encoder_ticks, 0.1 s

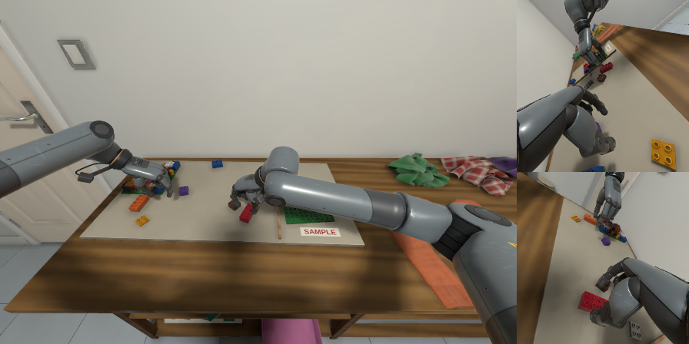R joints 65 45 -64 115 62 -60 27, 526 62 66, 0 0 -100, 54 84 0, 27, tips 17 16 124, 26 76 125, 6 44 74, -13 40 66. L joints 50 88 -47 94 128 -69 -68, 554 351 83, 8 -2 -100, -19 98 -3, 26, tips 16 -17 123, 26 -76 125, 6 -44 75, -13 -40 66. Torso joints 537. Base. Head 3 38. Camera 137 4 505, 79 4 -61, 5 -100 0
2786,2556,1319,3355,2750,1364,2350,27,17,16,124,26,76,125,6,44,74,-13,40,66,2614,3048,1513,3116,3507,1266,1269,26,16,-17,123,26,-76,125,6,-44,75,-13,-40,66,537,0,0,2048,2080,2476

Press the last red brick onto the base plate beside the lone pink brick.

2783,2558,1319,3356,2748,1367,2350,27,17,16,124,26,76,125,6,44,75,-13,40,66,2612,3034,1523,3010,3511,1176,1205,27,17,-17,123,26,-76,125,6,-44,75,-13,-40,66,537,0,0,2048,2080,2476
